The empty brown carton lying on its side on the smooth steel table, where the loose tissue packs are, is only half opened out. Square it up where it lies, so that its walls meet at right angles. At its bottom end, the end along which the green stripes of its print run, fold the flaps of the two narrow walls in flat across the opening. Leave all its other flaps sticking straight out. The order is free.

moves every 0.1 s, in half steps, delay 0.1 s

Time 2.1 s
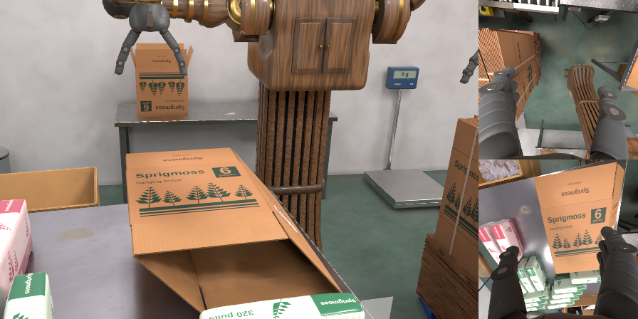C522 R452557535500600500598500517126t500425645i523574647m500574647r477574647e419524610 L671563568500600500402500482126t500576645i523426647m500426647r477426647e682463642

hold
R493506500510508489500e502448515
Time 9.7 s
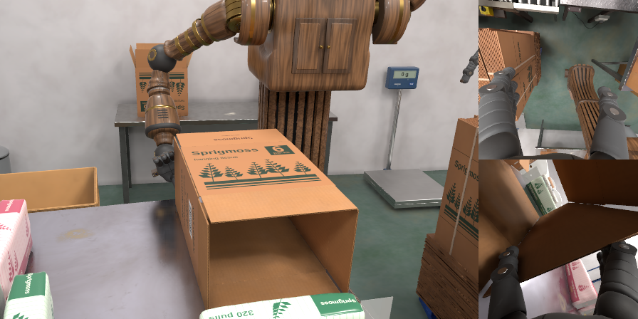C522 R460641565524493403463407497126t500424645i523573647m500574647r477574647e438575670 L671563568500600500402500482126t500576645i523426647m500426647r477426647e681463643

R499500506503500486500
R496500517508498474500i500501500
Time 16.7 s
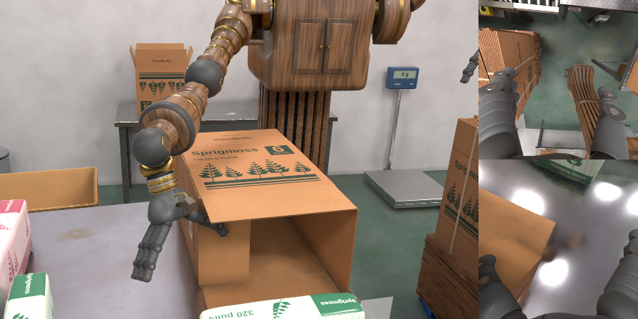C522 R480636457530593477428506430126t500398625i523602629m500602629r477602629e482566553 L671563568500600500402500482126t500576645i523426647m500426647r477426647e681463643

R499498503501496502500
R498498504
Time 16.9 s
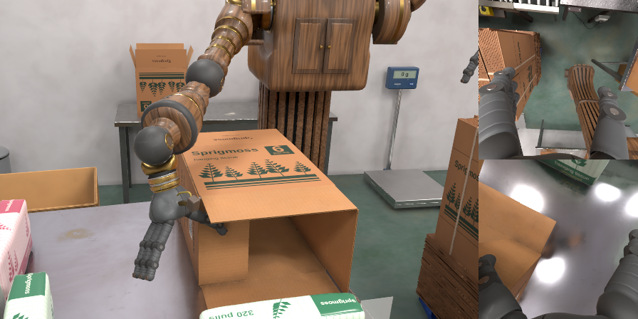C522 R481636457529593478430505428126t500398625i523602629m500602629r477602629e483566552 L671563568500600500402500482126t500576645i523426647m500426647r477426647e681463643

R498498504
R499500503
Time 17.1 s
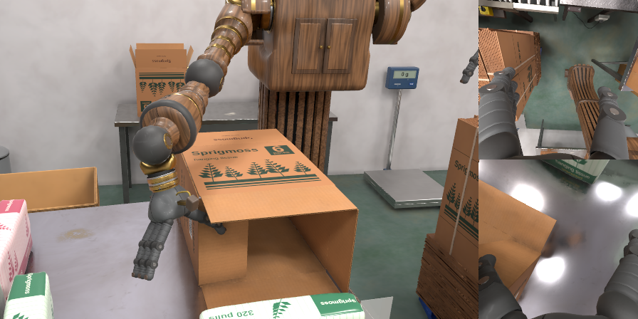C522 R480636458529593479431505428126t500398625i523602629m500602629r477602629e483566553 L671563568500600500402500483126t500576645i523426647m500426647r477426647e681463643

L500500500
R503498493499500503500 L502502499
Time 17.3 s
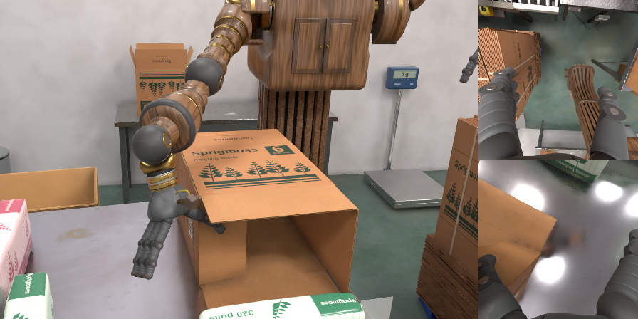C522 R480636458529593479431505428126t500398625i523602629m500602629r477602629e483565553 L671563569500600500402500482126t500576645i523426647m500426647r477426647e681463643

R493490481492496510500 L502500499
R481478469484490517500
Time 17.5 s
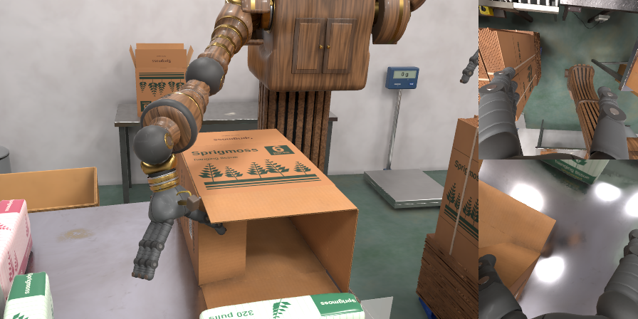C522 R480636457528594478431503428126t500398625i523602629m500602629r477602629e483565552 L671563568500600500402500482126t500576645i523426647m500426647r477426647e681463643

R476464468483486518500
R472454470484486517500
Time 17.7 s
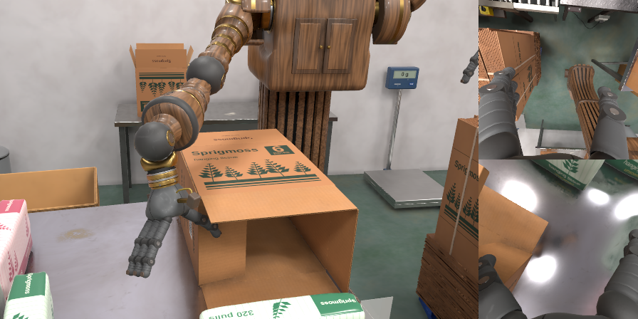C522 R478633453522594473435494425126t500398625i523602629m500602629r477602629e483564551 L671563568500600500402500482126t500576645i523426647m500426647r477426647e682463643

R468444470486486516500
R466432472487482517500
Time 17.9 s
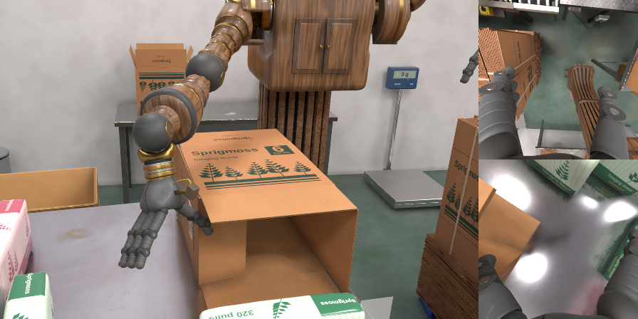C522 R474627450518593469440486422126t500398625i523602629m500602629r477602629e483562551 L671563568500600500402500482126t500576645i523426647m500426647r477426647e682463643

R469420479488476519500
R476414487491472520500
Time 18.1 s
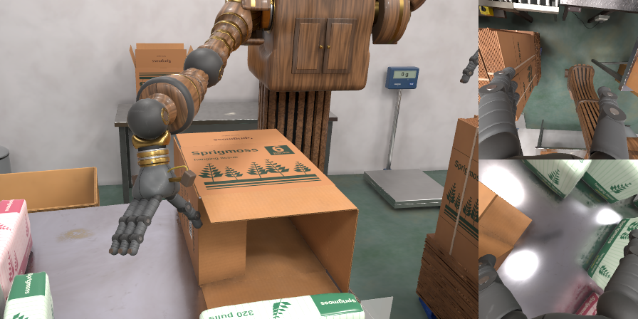C522 R470619446514593466447478418126t500398625i523602629m500602629r477602629e482559550 L671563568500600500402500482126t500576645i523426647m500426647r477426647e681463643

R494412494496470517500
R515416502500468516500
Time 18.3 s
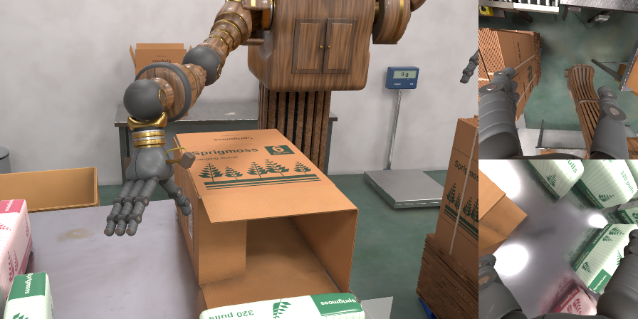C522 R468609445512593464459472413126t500398625i523602629m500602629r477602629e481558550 L671563568500600500402500482126t500576645i523426647m500426647r477426647e681463643

R549432507502466515500
R576448510505466511500
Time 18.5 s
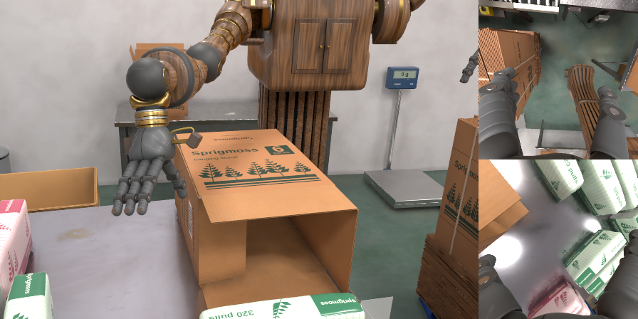C522 R471601446510593466472470409126t500398625i523602629m500602629r477602629e482556549 L671563568500600500402500482126t500576645i523426647m500426647r477426647e681463643

R592466512507468507500 L502500499
R600478514506472506500
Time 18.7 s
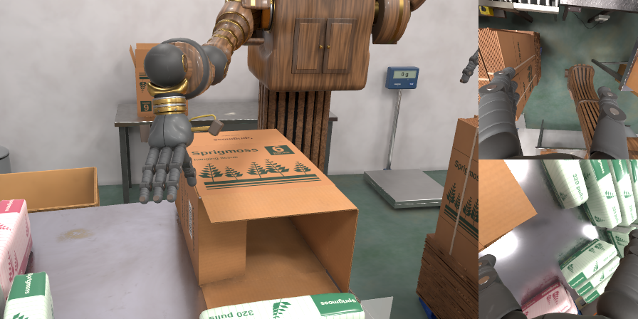C522 R480596447511595469485471405126t500398625i523602629m500602629r477602629e485557548 L671563568500600500402500482126t500576645i523426647m500426647r477426647e681463643

R604490516506474506500
R603494519505474504500
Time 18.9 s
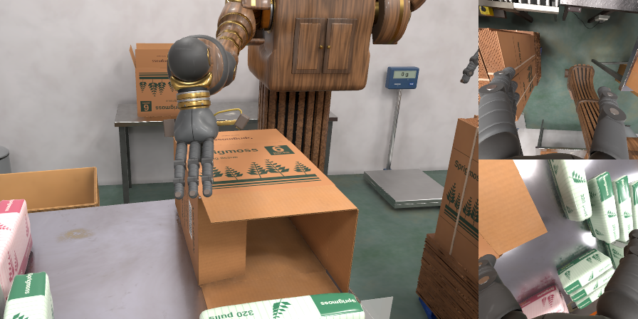C522 R492594448512595472496473404126t500398625i523602629m500602629r477602629e491558548 L671563568500600500402500482126t500576645i523426647m500426647r477426647e681463643

R603496519504474502500
R604500521504476502500
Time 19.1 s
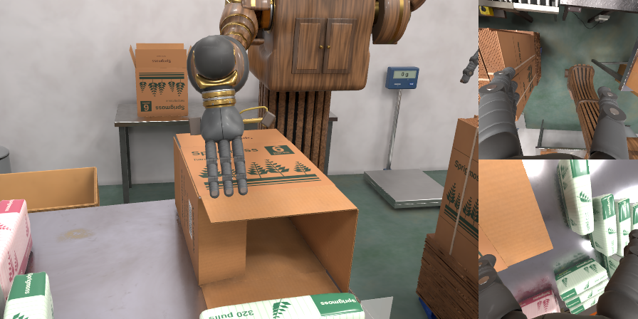C522 R503593451513596475506474404126t500398625i523602629m500602629r477602629e496560548 L671563568500600500402500482126t500576645i523426647m500426647r477426647e681463643

R605500522506476501500
R603500523506476501500
